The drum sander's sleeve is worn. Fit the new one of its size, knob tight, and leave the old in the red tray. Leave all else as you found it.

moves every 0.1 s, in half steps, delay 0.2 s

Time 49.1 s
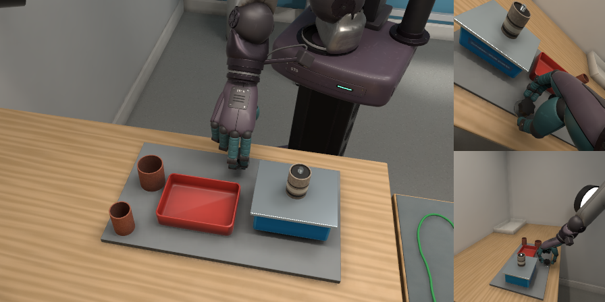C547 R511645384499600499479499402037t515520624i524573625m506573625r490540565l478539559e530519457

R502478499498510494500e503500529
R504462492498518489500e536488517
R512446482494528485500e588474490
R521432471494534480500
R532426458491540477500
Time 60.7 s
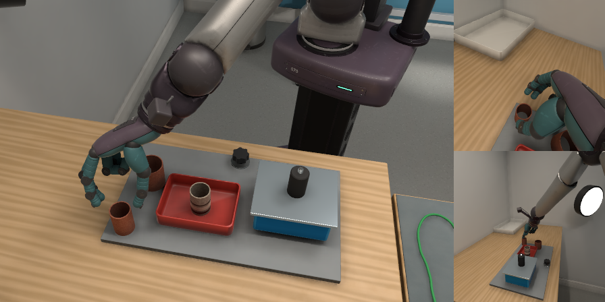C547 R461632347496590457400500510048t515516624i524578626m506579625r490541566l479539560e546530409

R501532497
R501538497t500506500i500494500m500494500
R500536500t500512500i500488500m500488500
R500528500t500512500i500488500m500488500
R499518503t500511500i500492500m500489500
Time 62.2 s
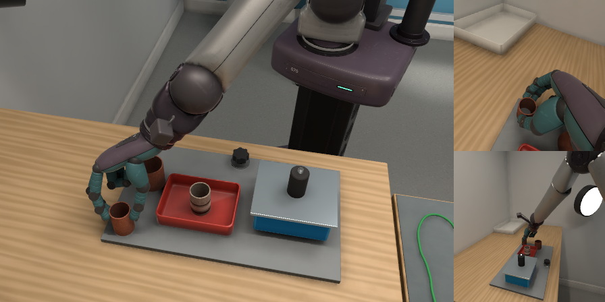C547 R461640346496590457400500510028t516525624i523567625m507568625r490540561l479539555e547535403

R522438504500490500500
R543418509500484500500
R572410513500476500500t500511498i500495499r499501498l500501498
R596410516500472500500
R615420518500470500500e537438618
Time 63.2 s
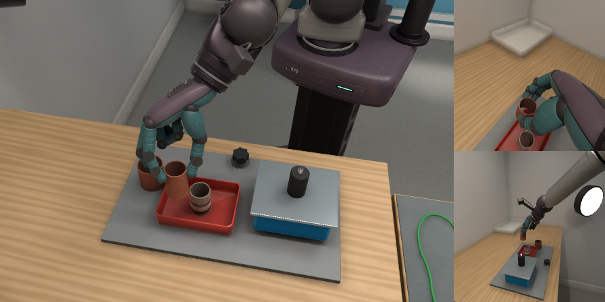C547 R487616350506590457401499486028t515525624i524567625m507569626r490542556l478541551e555519431

R641466522499470498500
R641472522502470499500
R636480521502470499500
R626488520502472499500
R601498516500476500500
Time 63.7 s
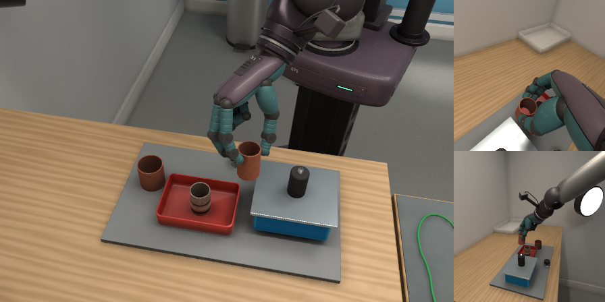C547 R514609353514590459406500467028t515525624i524567625m507569626r490542556l478541551e560514451

R576506511500480500500
R546510507
hold
hold
R502500503499498498500
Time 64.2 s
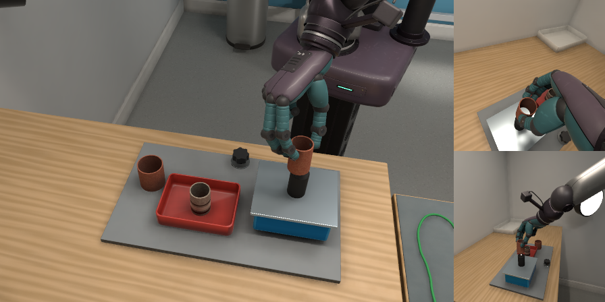C547 R531609355519590462411500454028t515525624i524567625m507569626r490542556l478541551e560514461

hold
hold
hold
hold
R498502501504500502500
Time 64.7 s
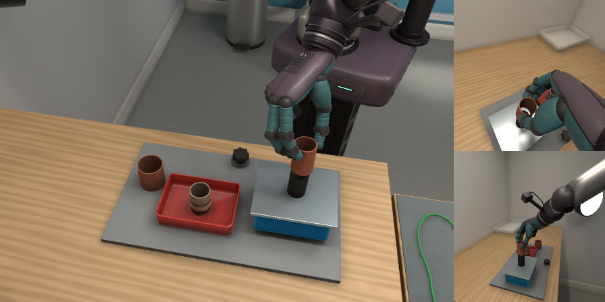C547 R532610355520590462412500453028t515525624i524567625m507569626r490542556l478541551e560514461

R500508500506500505500
R502512499509500506500
R502514499507500507500
R501514502
R501516502
Rt501511498m499493498r500501500l500501500
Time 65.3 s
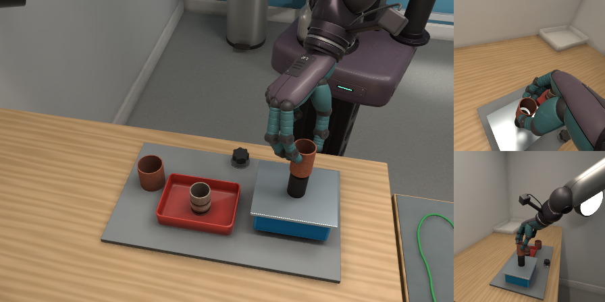C547 R532611355518592465412499453028t515525624i524567625m507569626r490542556l478541551e560514459

R499508503
hold
hold
R498500501
hold
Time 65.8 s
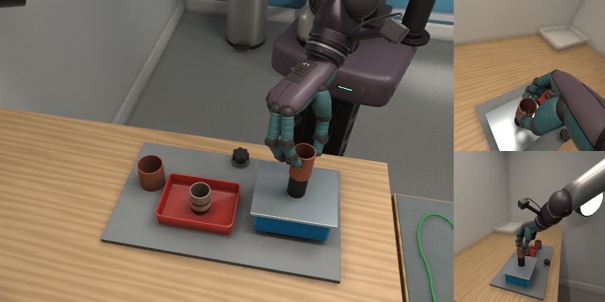C547 R532613355517592466412499453028t515525625i524567625m506568626r490543556l478542551e560514457

hold
R498506501
R498518501
R499532503
R499542503
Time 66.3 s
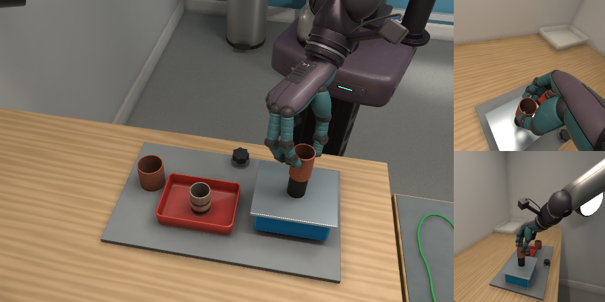C547 R532614355517592466412499453028t516525625i524567625m506568626r490543556l478542551e560514457

R499544503
R499544503
R498536501
R498526501i499496499m500495498
R499516503t500505499i500498500m500498499
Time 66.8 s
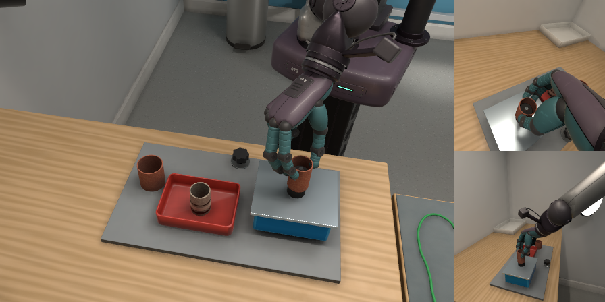C547 R532621355517592466412499453028t516525625i524567625m506568625r490543556l478542551e561514451

R499510503t500499500i500501500m500501500
Rt500498500i500503500m500502500
Rt500496500i500504500m500504500
Rt500496500i500505500m500505500
Rm500503500
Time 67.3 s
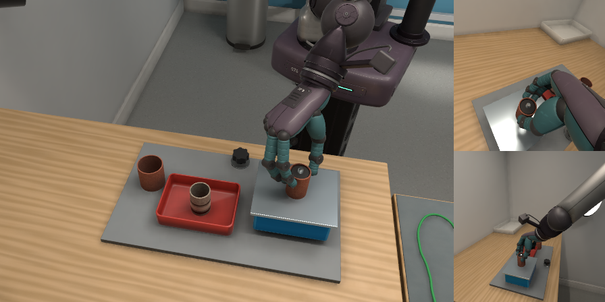C547 R532625355517592466412499453031t516523625i524568626m506569626r490543556l478542551e562515447

Rr500499504l500500503
Rl501498505
Rt499500500r500498507l501497506
Rm501500500l500499503
Rr500499505l500500502
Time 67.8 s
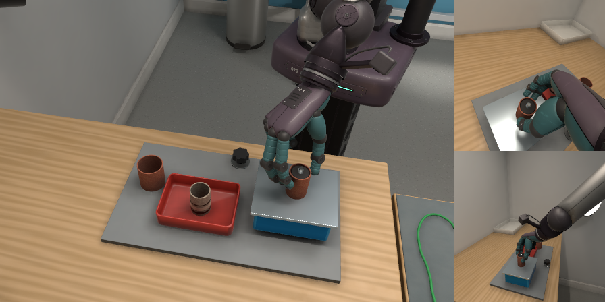C547 R532625355517592466412499453039t516519625i524573626m506574625r490542558l478542552e562515447

Rt500501500r500500502l500500502
Rr500500502
hold
Rl501500501
R493498507503498501500t500495500i499505500m500505500
R485496517507492503500
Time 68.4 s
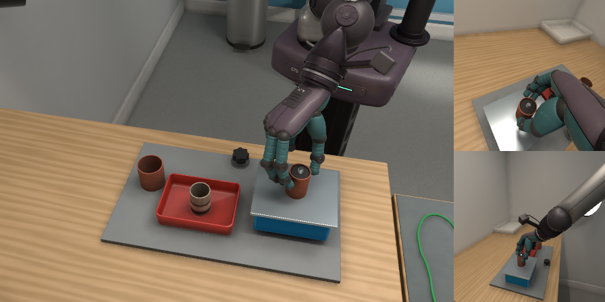C547 R532625355517592466412499453038t515520625i524573626m507574625r490540566l478540559e562515447

R474498530511482505500l500499501
R463502545513472508500
R459508550514466510500
R458512551515466511500
R463512548515468511500
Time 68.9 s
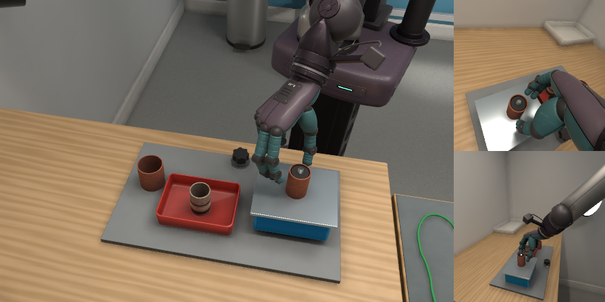C547 R528625360517595473416499445048t515515625i523578626m507578626r490540566l478539560e561514450

R465514544514470513500
R468512539512474511500
R472512537510474510500
R472512534510476510500
R472514537510476510500
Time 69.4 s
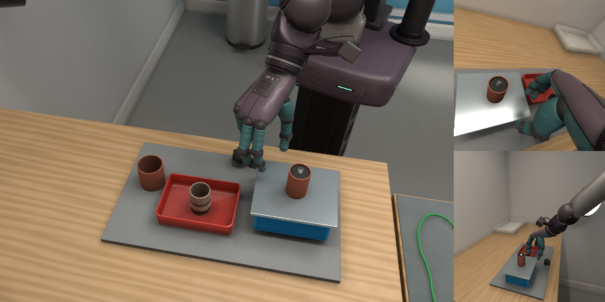C547 R521628369514598485429499430048t515515625i523578626m507578626r490540566l478539560e558514453

R472516537510476510500
R472518537510474510500
R468520539508472512500e456504518
R465526544510468515500e443506523
R464532547510466518500e435510523
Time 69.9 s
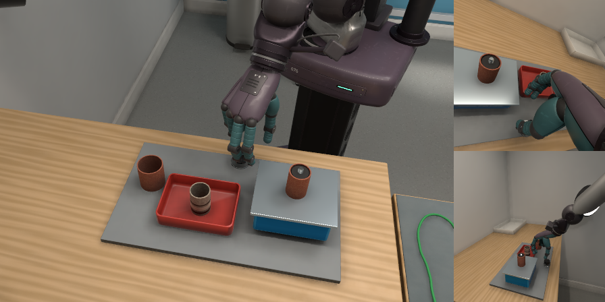C547 R516631376509599493441500419048t515515625i523578626m507578626r490540566l478539560e553514455

R469538543509468516500
R478532532505476511500
R488522518
hold
hold
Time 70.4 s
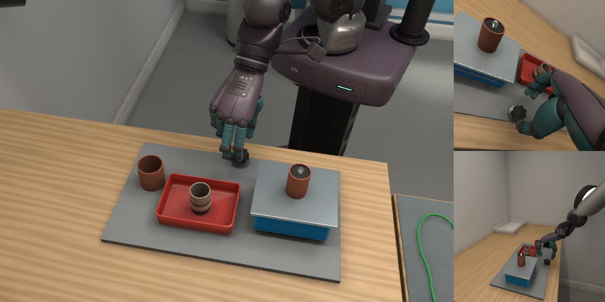C547 R510637383501600500457500410048t515515625i523578626m507578626r490540566l478539560e542516459

hold
R499500503
hold
R499504503
R502512503
R502522503501500502500
R504528502
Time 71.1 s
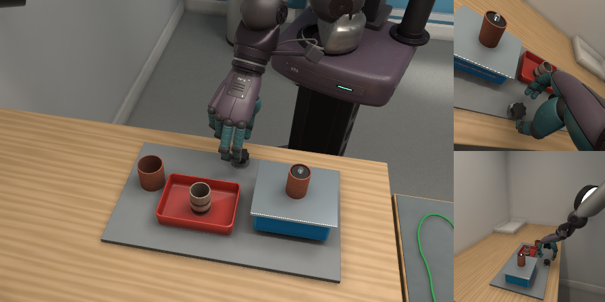C547 R510638384500600500459500409048t515515625i523578626m507578626r490540566l478539560e539516459

R502530503t500512500i500489500m500489500
R502528503t500514500i500488500m500488500
R499520503t500514500i500487500m500487500
R499512503t500503499i500498499m500498499
Rt501506498i500498499m500499499r500500499l501501498
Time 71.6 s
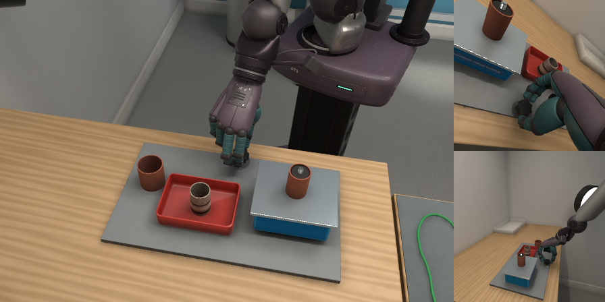C547 R510644384500600500459500409028t515525625i523568626m507569626r490540566l478539560e536517455

Rt502512496i499496498m499497498r500500497l501500497
Rt502514496i499494498m499495498
R500500500i499492498m500494498r500500497l501500497
Rt501512497r500500497
Rl501501497
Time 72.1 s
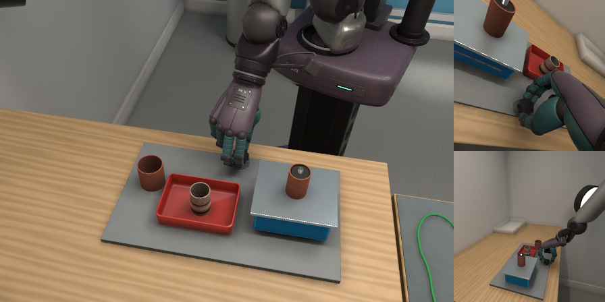C547 R510645384500600500459500409024t515528624i523568625m506567625r490540563l479539557e535518454

Rr500500497
R500492500
R502474499500496500500r500501497l500500498
R507454493500490500500
R514436485500480500500
R522424475500470500500r500501498l500501499
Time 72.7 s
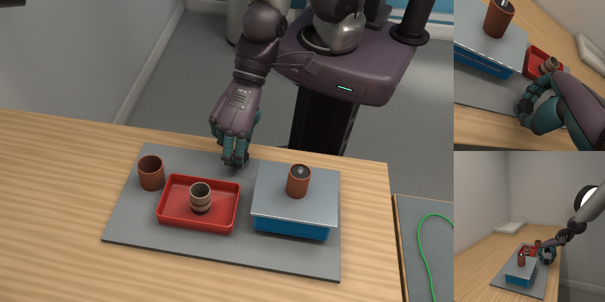C547 R510644384500600500459500409024t515528624i524567625m507567625r490540559l479540554e535518454

R530418462500460500500
R536414451500452500500e480510560
R546414439500448500500r499501499l500501499e469512543
R553416432499446498500e458516524
R556422427499444498500
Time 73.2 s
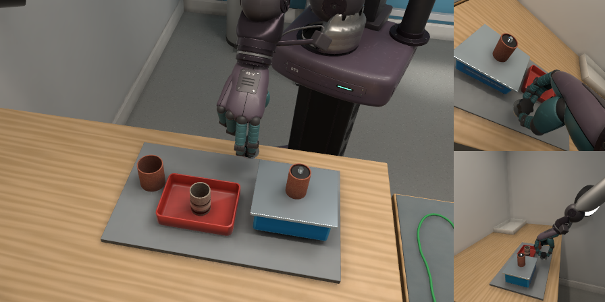C547 R514630379499600501477501403024t515528624i524567625m507567625r490541557l479541552e537517466

R560430425499444498500
R561442424499444498500
R561456424500446500500
R552478435500454500500
R539500451500462500500
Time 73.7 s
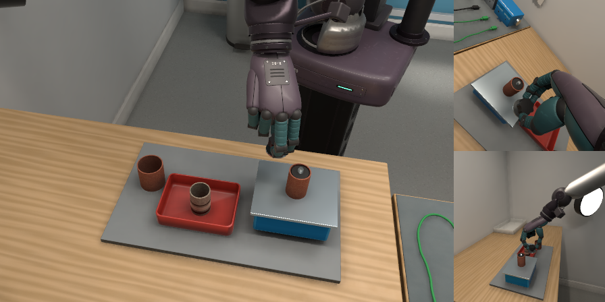C547 R525616365499600500514501401024t515528624i524567625m507567625r490542556l478542551e528521468

R522510472
R511510488497486499500
hold
hold
hold
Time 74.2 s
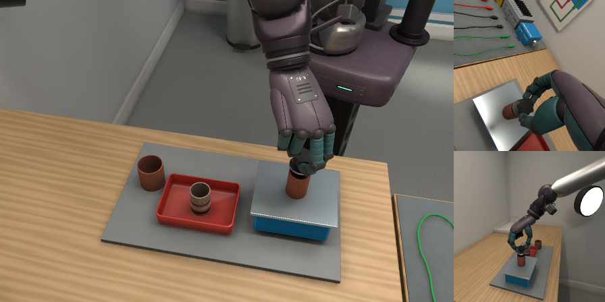C547 R532615355499600501537501407024t515528624i524567625m507567625r490542556l478542551e517525460

hold
R499500503502500499500
R499504503
R499506503
R499506503501500497500
hold
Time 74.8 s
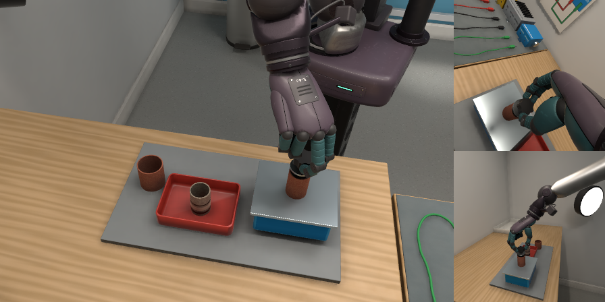C547 R532615355500600500538500407024t515528624i524567625m507567625r490542556l478542551e516526459

hold
hold
hold
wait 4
R502498503500508500500
R502498503500518500500
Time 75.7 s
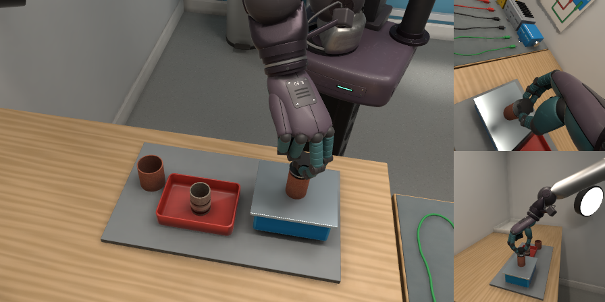C547 R532616355501600500538500407024t515528624i524567625m507567625r490542556l478542551e515527459

R502498503500542500500
R502500503501564502500
R502500503501576502500t502511498i499493499m499496499r500501500
R502500503501580502500t503512497m499495499
R499500503498578501500
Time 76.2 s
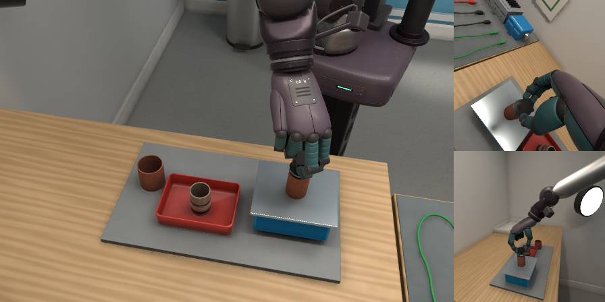C547 R532616355501600501517501401024t513528624i524567625m507567625r490542556l478542551e524522459

R499500503498576501500i499493498
R501498504498574501500
R502498503500572500500
R501498504498572501500
R499500503498576501500
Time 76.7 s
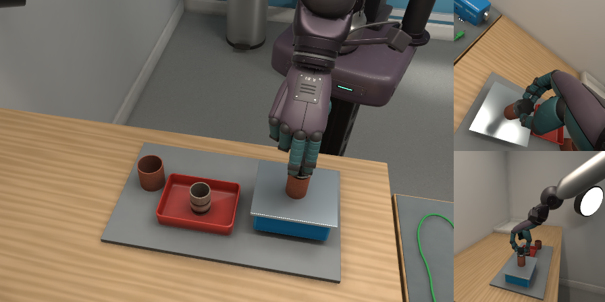C547 R532616355501600501467501406024t513528624i524567625m506567625r490543556l478542551e550514454

R499498503498590501500
R500498500499606503500
R500498500499622503500t505511497i498491498
R500498500499634503500e457524396
R500498500499642503500
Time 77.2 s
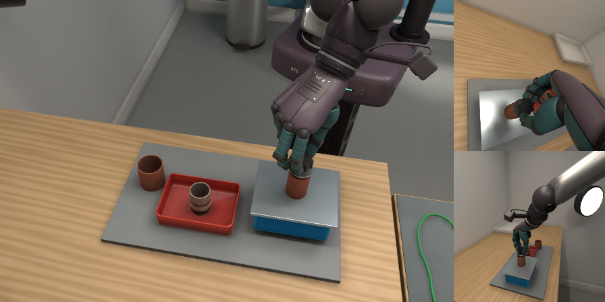C547 R532616356502600500422502438024t514529624i524568625m506567625r490543556l478542551e553515450

R500498500501644502500
R500500500501646502500
R500500500504644502500
R500500500503646501500e477554389
R500500500503644501500
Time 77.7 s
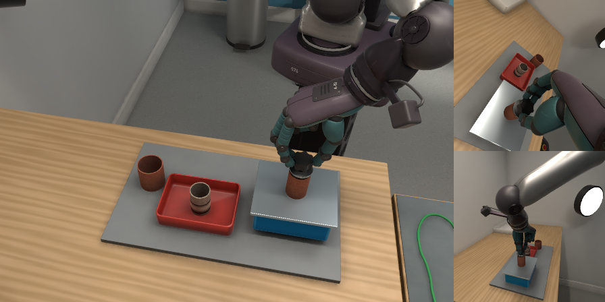C547 R532616355501600498403502525024t515527624i523567625m506566625r490543556l478542551e546520430

R498500501503646501500e496548417
R499500503503644501500e522540429
R498498501503628501500e539530444
R498498501502604499500e541522457
R498500501502584499500t502510498i500495499m501498499e551516465
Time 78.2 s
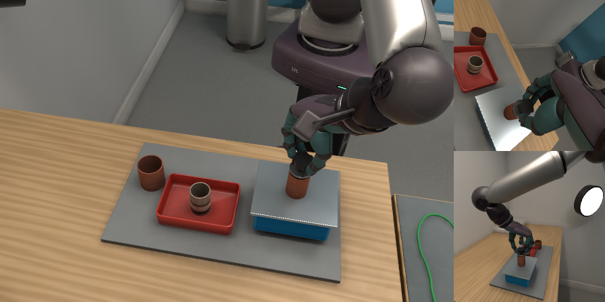C547 R532616355499600499464501593024t515527624i523567625m506566625r490543556l478542551e544529412

R498500501500562500500t501503500i500498500m500499500e553514471
R498498501500544500500t500499500i500501500m500501500e552512476
R499498503500518500500t500497500i499503500m499503500
R499498503499494498500t501495500i499505500m500505500
R499500503499460498500t501494500i500506500m500507500r500499502l500500503
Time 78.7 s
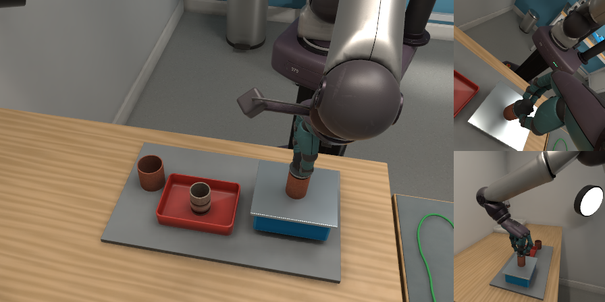C547 R532616355499600500512500599027t514526624i523568625m506567625r490543556l478542551e553532406

R499500503500430500500t501496500i501504500m501505500r500498506l500499503
R499498503500396500500r500499504l501498506
R499498503500372500500
R499498503500356500500r500500502l500500503
R499498503501348502500l500500502
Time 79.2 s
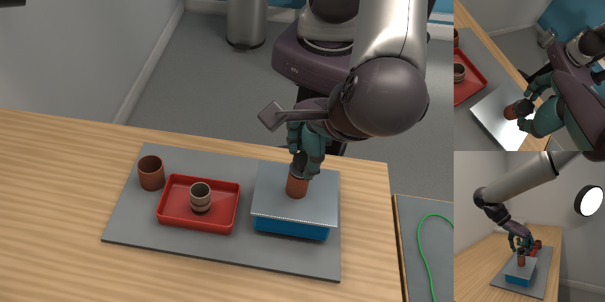C547 R532617355500600499477501597038t515520624i524574625m506574625r490541561l478540556e558530407

R501498502501346502500r500500502l500500502
R501496502499344503500r500500502
R501498502498344501500r500500502
R501498502498344501500r500500502
R502498503498344501500l501499501
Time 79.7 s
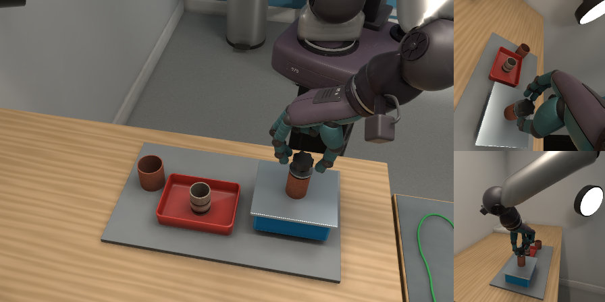C547 R532616355501600499406501534039t515520624i524574625m506574625r490541564l478540559e561521423

R502498503498348501500r500499501
R502498506498366501500r500499501
R502498506498388501500
R501498504498404501500
R499498503497416499500
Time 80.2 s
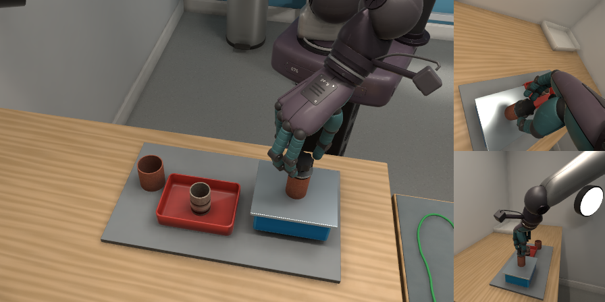C547 R532617355501600501419502441039t515520624i524574625m506574625r490540566l479539560e559515445

R498496501497426499500e484498523
R496496501497434499500
R496496501498438501500
R496496501498440501500
R497498502498440501500
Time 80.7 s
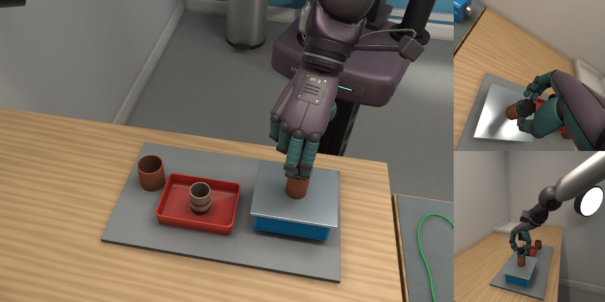C547 R533617355501600501460502409039t515520624i524574625m506574625r490540566l479539560e557514452

R498498501497434499500
R498498501497428499500
R499496498497422499500
R499496498497414499500
R502496499497394499500
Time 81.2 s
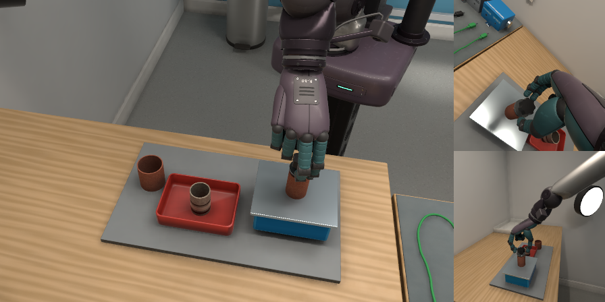C547 R532617356500600502501502400039t515520624i524574625m506574625r490540566l479539560e553514451

R500498500499372498500e391530454
R501498502499356498500
R497498502499348498500
R498498504499346498500
R498500504501346497500
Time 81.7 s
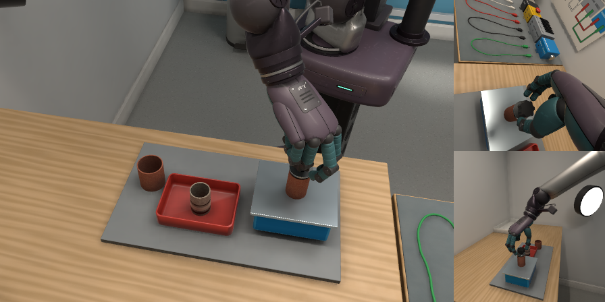C547 R533616355500600501569501428039t515520624i524574625m506574625r490540566l479539560e537518445

R498502504502346499500
R498502504503344501500
R497502502501344502500
R497500502501348502500t500507500i500493500m500493500
R498500501501362502500t500502500i500499500m500499500
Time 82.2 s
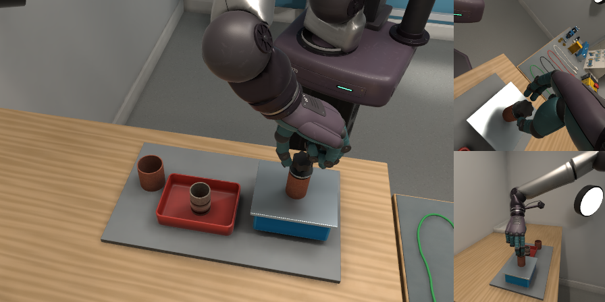C547 R533616355500600500599500511039t515520624i524574625m506574625r490540566l479539560e518531429

R498500501502382503500t500507499i500497499m500497499r500500499l500501498
R500500500502412503500t500504500i500495500m500495500r500500501l500501500
R501500502502442503500t500503500i500495500m500496500
R501498502501468502500t499497500m500496500r500500501l500500501
Rt500501500i500499500m499500500
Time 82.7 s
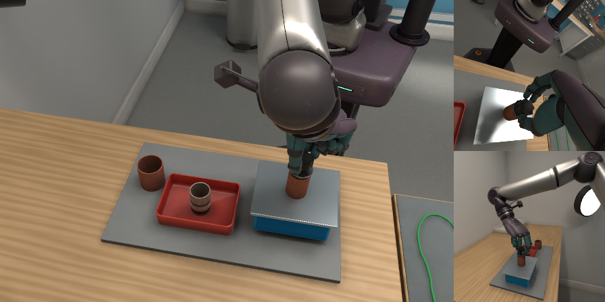C547 R532616355500600500552500585028t516525624i524568625m506568625r490540566l479539559e516540414

Rt500507499i499497499m500498499r500500498l500500499
Rt501513497i499494498m500495498r500500497l500500497
Rt501514497i499493498m500494498l501500497
Rr500500497
R499500503500502500500t501513497i499492498r500500497l501501498
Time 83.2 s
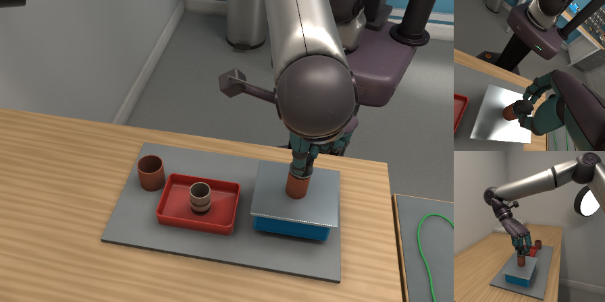C547 R532616355500600500543500590025t515526624i523567625m506566624r490540564l478540558e517541412

R499500503500508500500l501500498
R499500503500520500500r500500497l500500498
R499498503500546500500r500500497l500500498
R499500503500574500500
R499500503500606500500t502509498i499495499m500497499r500501497l500501498
R499500503500630500500l500501498
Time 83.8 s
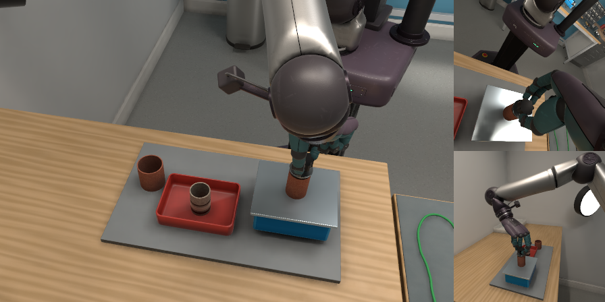C547 R532616355500600500551500586024t514527624i524566625m506565624r490540560l479540554e517540413

R499498503500646500500t503510498
R499498503500652500500t503512497i499494499m500496499r500501499l500501498
R499498503499654498500t504514497m500495499
R501500504499656498500r500501499
R501500504499656498500i499494498r499501499
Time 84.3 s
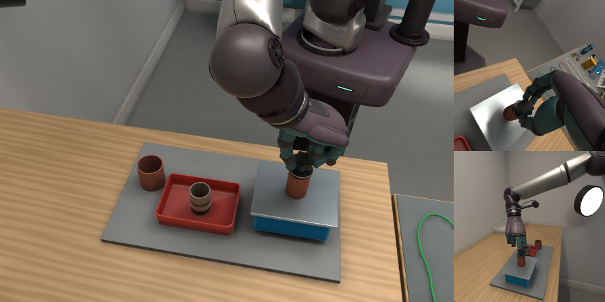C547 R532616355499600501597501523024t514526624i524566625m506565624r490541557l478541552e517533426

R501500504500656500500
R501500504500656500500
R501500504498652501500
R501500504498634501500
R502500506498616501500
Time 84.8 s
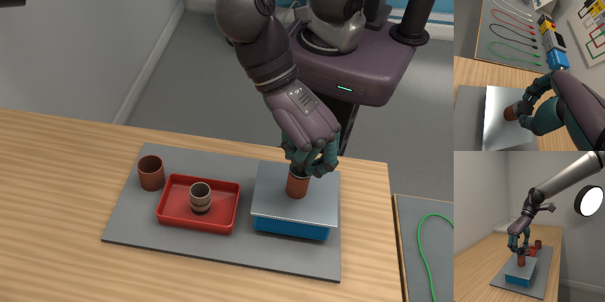C547 R532616355500600502571501429024t513526624i523565625m506564625r490542556l478542551e532520444

R502500506498600501500
R503500505498586501500
R504500502498576501500
R504500502498566501500t505513497m500494498r500501500
R504500502498562501500e538498503
